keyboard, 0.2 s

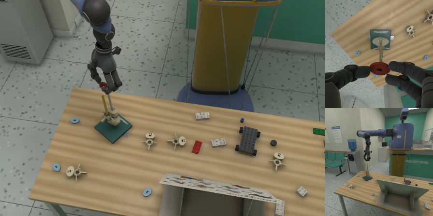R -254 1100 858, -15 98 -15, 71 0 -71, 33, tips 0 -29 159, 15 29 160, -15 24 159. Base. Camera 1415, -1 83 56, 100 1 0

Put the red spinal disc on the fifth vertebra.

> d6 f3 w3 q2 j1 x15
